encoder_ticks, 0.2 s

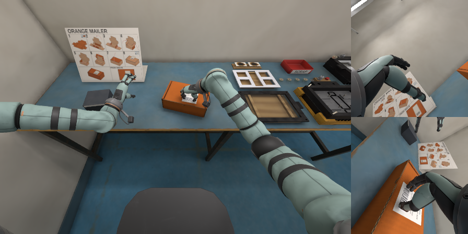R joints 51 22 -23 88 70 -87 -3, 593 -68 87, 22 -7 -97, 44 90 4, 40, tips 11 13 104, 18 65 105, 4 66 105. L joints 79 69 -103 114 110 77 -65, 589 195 170, 83 -24 -50, -48 14 -86, 79, tips 13 7 104, 17 -85 105, 3 -86 106. Torso joints 205. Base. Head 0 46. Camera 161 1 554, 56 0 -83, 0 -100 0
2629,2303,1783,3051,2849,1055,2011,40,11,13,104,18,65,105,4,66,105,2951,2835,871,3345,3296,2920,1305,79,13,7,104,17,-85,105,3,-86,106,205,0,0,2048,2049,2569

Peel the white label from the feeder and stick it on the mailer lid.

2625,2303,1784,3044,2847,1063,2001,41,15,12,104,18,66,105,4,65,104,2952,2834,872,3347,3299,2921,1301,80,13,7,105,17,-85,105,3,-86,106,204,0,0,2048,2050,2568
